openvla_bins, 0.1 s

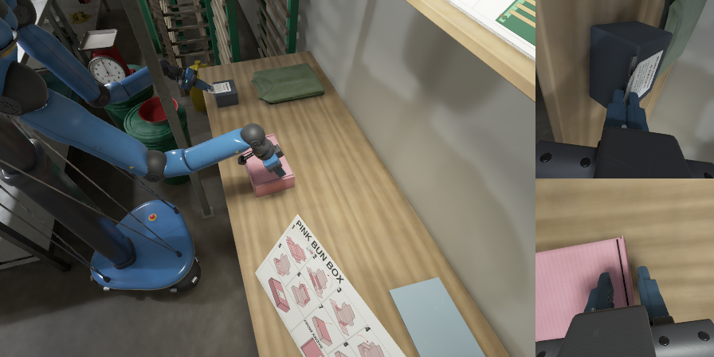R 43 -34 1050, 40 43 81, 33 76 -56, 32. L -300 -453 1432, 84 28 46, 53 -61 -59, 5. Base. Camera 970, -1 -59 -81

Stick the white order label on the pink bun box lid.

128 128 128 128 128 128 86 128 128 128 128 128 128 1 128 128 128
